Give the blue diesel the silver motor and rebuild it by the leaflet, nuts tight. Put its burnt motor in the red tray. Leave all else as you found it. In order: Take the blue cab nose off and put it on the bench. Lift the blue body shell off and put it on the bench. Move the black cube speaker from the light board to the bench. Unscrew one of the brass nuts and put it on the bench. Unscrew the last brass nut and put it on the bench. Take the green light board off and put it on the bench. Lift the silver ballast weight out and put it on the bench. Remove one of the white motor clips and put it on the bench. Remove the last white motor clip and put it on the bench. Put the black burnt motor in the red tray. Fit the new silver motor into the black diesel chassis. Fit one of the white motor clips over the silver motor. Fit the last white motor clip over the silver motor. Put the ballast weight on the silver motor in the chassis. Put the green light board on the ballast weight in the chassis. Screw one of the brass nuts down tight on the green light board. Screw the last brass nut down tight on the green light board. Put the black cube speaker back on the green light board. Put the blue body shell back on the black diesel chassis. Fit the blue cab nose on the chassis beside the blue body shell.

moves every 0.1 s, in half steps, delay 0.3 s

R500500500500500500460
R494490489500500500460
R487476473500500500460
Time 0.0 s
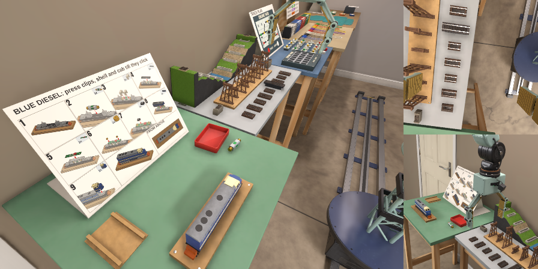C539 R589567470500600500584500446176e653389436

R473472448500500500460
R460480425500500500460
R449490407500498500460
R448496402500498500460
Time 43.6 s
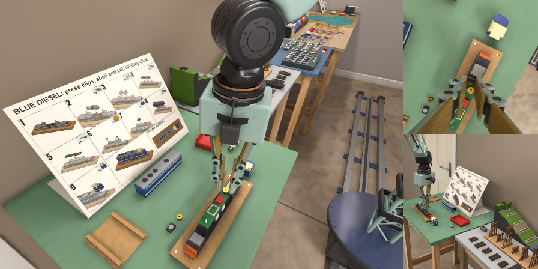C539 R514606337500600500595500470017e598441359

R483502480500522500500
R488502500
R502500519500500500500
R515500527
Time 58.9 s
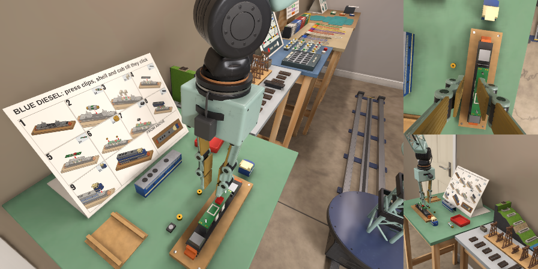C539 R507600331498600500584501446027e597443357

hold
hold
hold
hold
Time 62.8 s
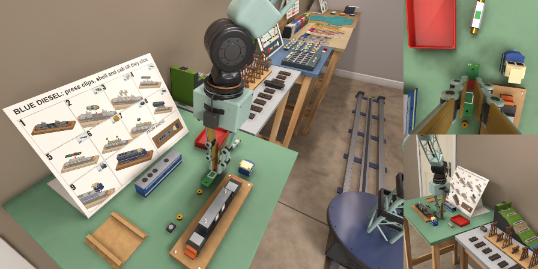C539 R511619364500600500584500446013e591448375

R500504500500500500513
R500502500
hold
hold
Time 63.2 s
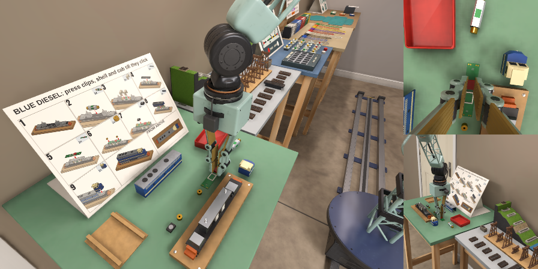C539 R511621364500600500584500446013e590449375

hold
hold
hold
R500480498
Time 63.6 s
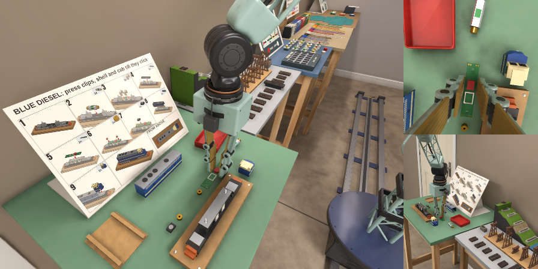C539 R511621364500600500584500446026e590450375

R500458490500500500510
R498440467
R495440444500500500500
R492444425
R494450417
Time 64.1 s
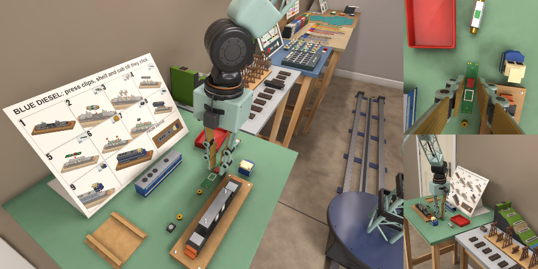C539 R511617363500600500584500446026e592447374

R491462411
R489470408
R492482407
R493496411
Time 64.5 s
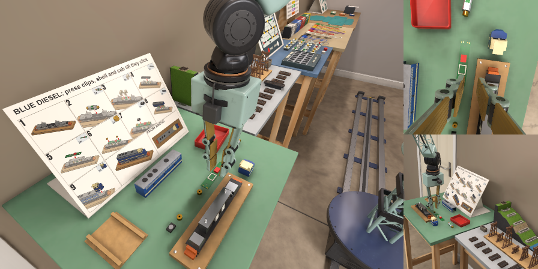C539 R510605349500600500584500446026e596441366

R494514436
R497528463
R499522485
hold
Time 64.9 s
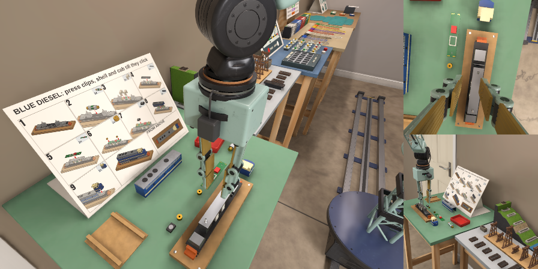C539 R508600329500600501584500445036e598443355

hold
hold
R500514500
R500524502
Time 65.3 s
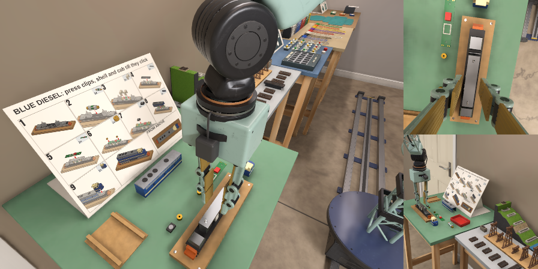C539 R508604324500600501584500446036e597447351

R500524502
R502510500
hold
R500500500
